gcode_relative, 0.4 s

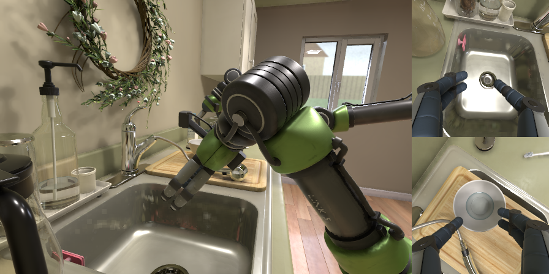R 867 -249 333, 24 -24 -94, -70 -71 0, 61, tips 0 -40 145, 12 38 146, -12 39 146. L 710 285 300, 62 -1 -79, 7 -99 7, 46, tips 0 32 146, 12 -31 147, -12 -31 147. Camera 538 607 468, 36 -91 -18, -93 -37 4

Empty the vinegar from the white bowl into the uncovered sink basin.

T1 G91 G1 X-0.2 Y0.2 Z0.2 A0.0 B0.0 C0.0 S61.5
T2 G91 G1 X-55.2 Y59.1 Z6.2 A3.4 B-4.8 C3.7 S45.8
